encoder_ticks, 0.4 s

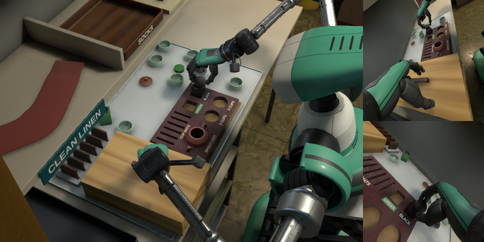R joints -7 128 41 136 71 -52 77, 511 -136 904, 18 1 -98, 97 17 18, 33, tips 15 20 124, 24 69 126, 7 68 125, -11 42 56, -22 42 51. L joints 143 84 -100 109 124 -82 -36, 467 298 957, -1 -1 -100, -42 91 0, 81, tips 15 1 124, 23 -95 125, 6 -94 125, -10 -40 66, -21 -39 60. Torso joints 103. Base. Camera 202 840 1866, 24 -61 -76, -93 -36 0
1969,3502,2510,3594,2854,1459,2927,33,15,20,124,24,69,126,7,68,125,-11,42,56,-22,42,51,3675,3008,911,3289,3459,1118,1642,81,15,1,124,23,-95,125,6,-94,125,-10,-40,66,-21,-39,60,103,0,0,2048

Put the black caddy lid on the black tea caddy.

1961,3474,2497,3597,2833,1480,2929,18,16,33,122,24,62,124,6,62,123,-11,42,56,-21,41,52,3675,3008,912,3289,3459,1118,1643,81,15,1,124,23,-95,125,6,-93,125,-10,-40,66,-22,-39,59,103,0,0,2048
